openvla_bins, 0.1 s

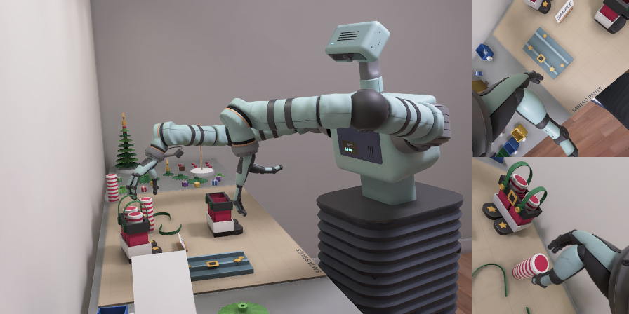R -287 116 1502, 4 98 20, -78 15 -61, 60, tips 13 3 104, 17 75 106, 3 76 105. L 72 87 1178, 73 61 30, 64 -77 1, 81, tips 12 31 89, 18 -110 89, 4 -111 91. Base. Camera 539, -3 -98 -20

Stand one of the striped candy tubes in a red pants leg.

128 134 129 128 128 128 189 128 128 128 128 128 128 128 128 128 128 128 128 128 128 128 255 128 128 128 128 128 128 128 128 128 128 128 128
